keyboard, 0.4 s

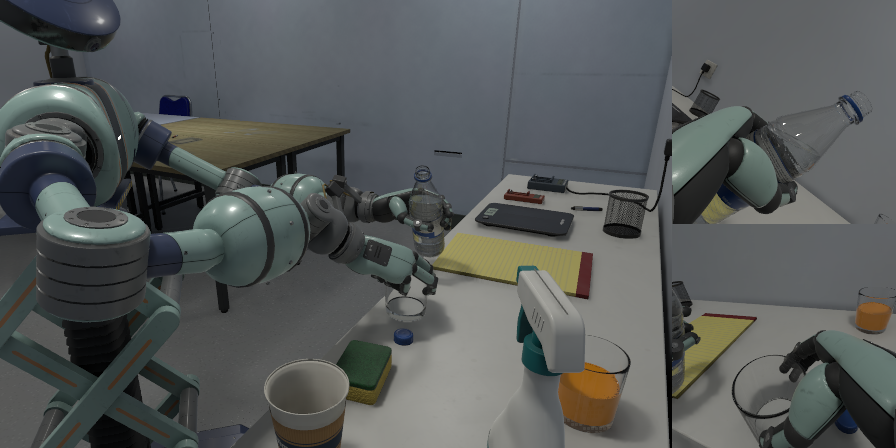R 106 386 747, 27 78 56, 90 -1 -43, 68, tips 15 8 125, 24 93 125, 6 90 125, -10 43 56. L 176 319 850, 48 26 -84, -86 34 -39, 23, tips 15 -34 122, 20 -79 125, 4 -65 122, -12 -73 121. Camera 451, -1 35 94, 100 2 0

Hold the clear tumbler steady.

R> x15 L> a4 f13 w1 i13 q4 l6 x15 ring 0 1 -1
